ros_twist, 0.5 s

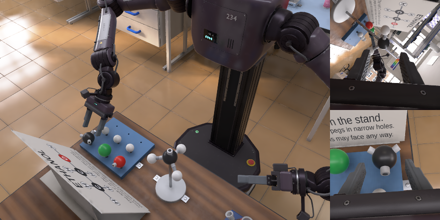R 552 -285 811, 62 0 -79, 0 -100 0, 64. L 474 306 952, 41 -87 -28, 58 1 82, 47. Base. Camera 911 407 1653, -52 -45 -72, -63 77 -3

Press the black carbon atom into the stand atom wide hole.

right_twist: {linear: {x: 0.044, y: 0.003, z: -0.057}, angular: {x: 0.00, y: 0.00, z: -0.01}}
right_gripper: {position: 0.024}
left_twist: {linear: {x: 0.001, y: 0.000, z: 0.000}, angular: {x: 0.00, y: 0.00, z: 0.00}}
left_gripper: {position: 0.047}
cmd_vel: {linear: {x: 0.000, y: 0.000}, angular: {z: 0.000}}
